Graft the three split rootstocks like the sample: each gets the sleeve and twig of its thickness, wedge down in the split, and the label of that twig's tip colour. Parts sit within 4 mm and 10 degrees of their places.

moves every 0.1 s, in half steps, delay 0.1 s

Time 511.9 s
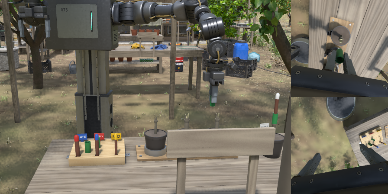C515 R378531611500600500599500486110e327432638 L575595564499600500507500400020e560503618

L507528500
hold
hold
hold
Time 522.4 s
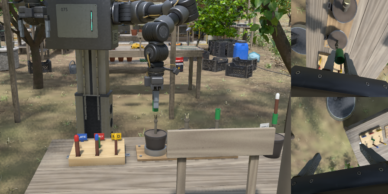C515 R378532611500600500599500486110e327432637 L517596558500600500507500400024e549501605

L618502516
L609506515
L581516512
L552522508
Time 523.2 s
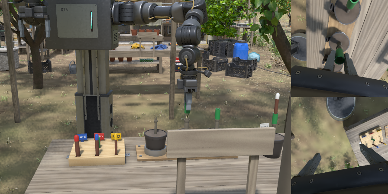C515 R378531611500600500599500486110e327432637 L545600562500600500507500400024e557504615

hold
hold
hold
L497504499
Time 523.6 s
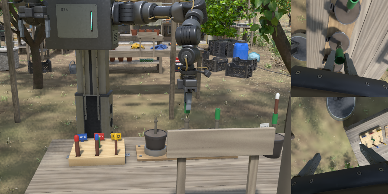C515 R378531611500600500599500486110e327432637 L545600562500600500507500400024e557504615

L498508501
L500510500
L500512500
L500512500
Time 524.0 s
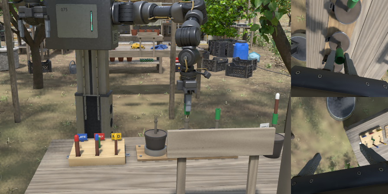C515 R378531611500600500599500486110e327432637 L544602562500600500507500400024e557505614

L500512500
L500512500
L500512500
L500512500
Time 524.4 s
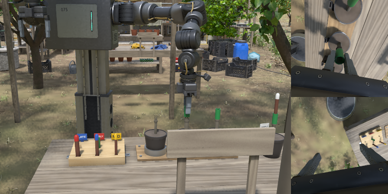C515 R378531611500600500599500486110e327432637 L545604562500600500507500400024e557506614

L500512500
L498512501
L498512501
L500510500
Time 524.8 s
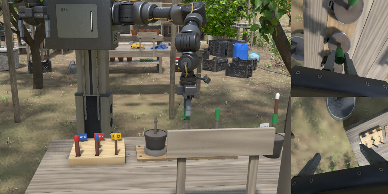C515 R378531611500600500599500486110e327432637 L544607562500600500507500400024e556507613

L500506500
L500500500
hold
hold
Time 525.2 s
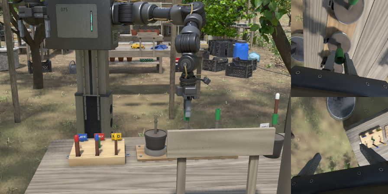C515 R378531611500600500599500486110e327432637 L544608562500600500507500400024e556508613

hold
hold
hold
L500500500500500500519
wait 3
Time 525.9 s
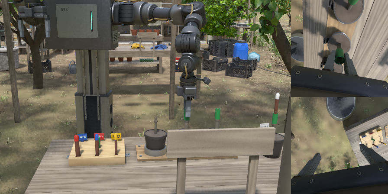C515 R378531611500600500599500486110e327432637 L545608562500600500507500400038e556508613

hold
hold
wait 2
L498474501
L491450501
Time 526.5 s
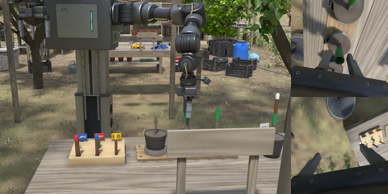C515 R378531611500600500599500486110e327432637 L544606562500600500507500400043e556507614

L458442499
L421456498
L395482495
L385506494502500499494
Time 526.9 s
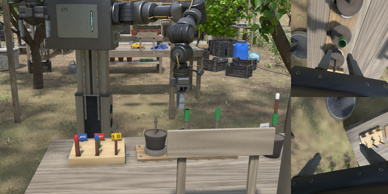C515 R378531611500600500599500486110e327432637 L531598561500600500507499400043e554503611

L385526494e453510445
L385532494e446512442
L386534496e439518442
L386532496e435522447
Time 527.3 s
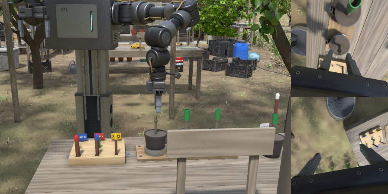C515 R378531611500600500599500486110e327432637 L509603560501600500507500400037e543506600

L384532497e431524448
L384534497e423524448
L386534496e417526450
L385532494499500503500e416526455
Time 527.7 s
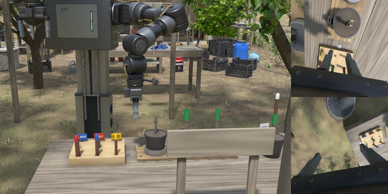C515 R378531611500600500599500486110e327432637 L488609560501600501507501400037e532510592

L387536495e411530459
L387538495
L391544497
L398548497
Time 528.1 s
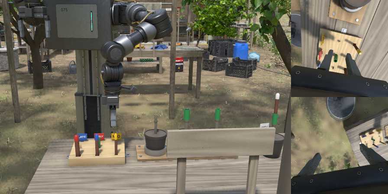C515 R378531611500600500599500486110e327432638 L463618558500600501507501400037e510518582

L424554499
L454550497
L482532498
L494512499
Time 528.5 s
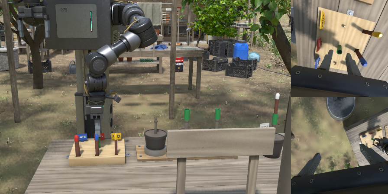C515 R378532611500600500599500486110e327432638 L452627558500600501507501400037e498525581

hold
hold
hold
L501522502
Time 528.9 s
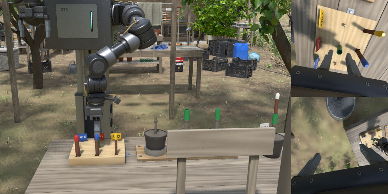C515 R378531611500600500599500486110e327432638 L452627558500600500507500400037e498526581

L503542501
L504552502
L502542499
L500528500
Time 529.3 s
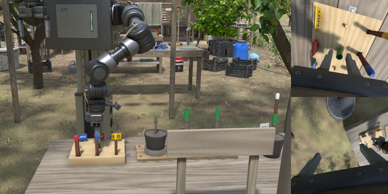C515 R378531611500600500599500486110e327432638 L452636558500600501507501400037e496531582

hold
hold
L500498500499500498478
hold
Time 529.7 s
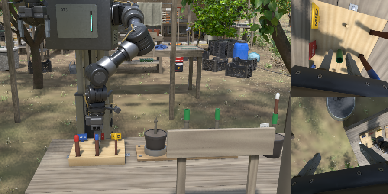C515 R378531611500600500599500486110e327432638 L452637558500600500507500400037e495533582

hold
hold
hold
hold
L500476500500500500496e508478497
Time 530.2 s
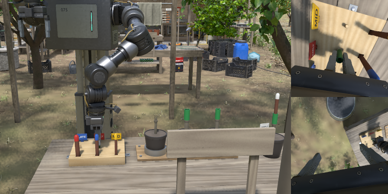C515 R378531611500600500599500486110e327432638 L452637558501600500507500400017e495532582

L504450502e517460493
L523428501e537446494
L546422503e559444501
L572424502e576444509
